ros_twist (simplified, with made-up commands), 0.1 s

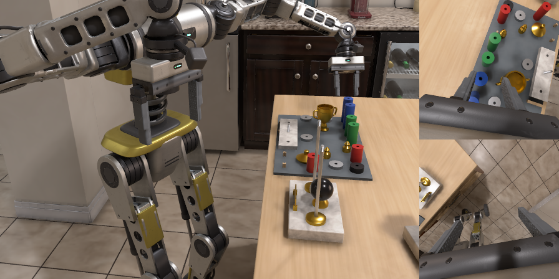R 393 -320 366, 0 0 -100, 0 -100 0, 110. L 325 577 142, 31 -39 -87, -79 -61 0, 50. Camera 886 -790 668, -59 68 -44, 76 65 -3

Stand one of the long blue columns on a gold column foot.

right_twist: {linear: {x: 0.000, y: 0.000, z: 0.000}, angular: {x: 0.00, y: 0.00, z: 0.00}}
right_gripper: {position: 0.110}
left_twist: {linear: {x: -0.049, y: 0.168, z: -0.031}, angular: {x: 0.11, y: 0.04, z: 0.05}}
left_gripper: {position: 0.050}
